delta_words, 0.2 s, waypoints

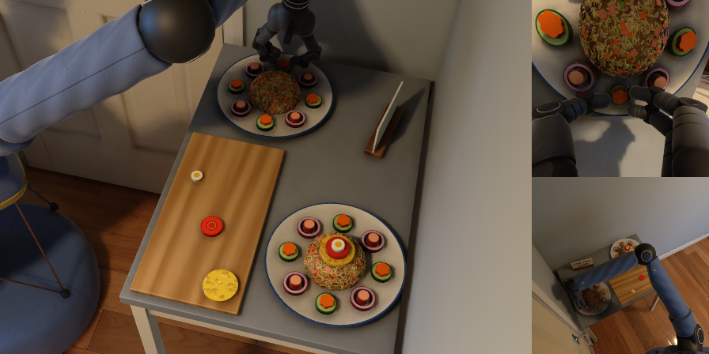R 63 1145 1203, -10 99 3, -97 -11 22, 25, tips 0 -25 158, 15 22 160, -15 22 160. Base. Camera 1181, 1 80 60, 100 -2 0

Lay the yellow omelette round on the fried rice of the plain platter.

R left 10 up 20 near 30 ccw 1 open 2t500500500i500501500m500502500 B500500500
